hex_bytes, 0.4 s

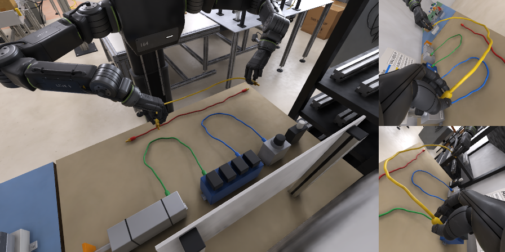R -124 465 418, 8 98 -17, 95 -3 30, 9, tips 13 27 105, 20 49 106, 5 48 105, -8 36 47, -18 35 43. L 235 465 621, 10 98 -16, 75 4 66, 9, tips 13 -28 104, 21 -50 105, 5 -49 105, -9 -36 47, -18 -35 43. Base. Camera 1505, -3 77 64, 100 4 0

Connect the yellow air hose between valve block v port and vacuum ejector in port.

776B0F85C79980B647FFF7ED7FE80C8008008008008008007F48117FD8008008007376FC85985A7FD9C0FFF800800800800800800800800800800800800800800800800800800
